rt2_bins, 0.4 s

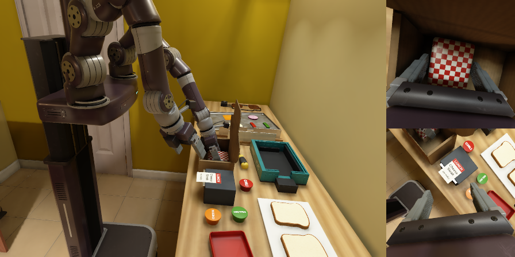R 406 -257 217, 40 34 -85, 84 -52 18, 82. L 532 41 30, 42 -1 -91, -2 -100 0, 92. Base. Camera 421 -920 606, -1 91 -42, 100 4 6

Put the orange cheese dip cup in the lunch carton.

0 144 104 93 137 136 74 41 128 128 151 128 128 128 7 128 128 128
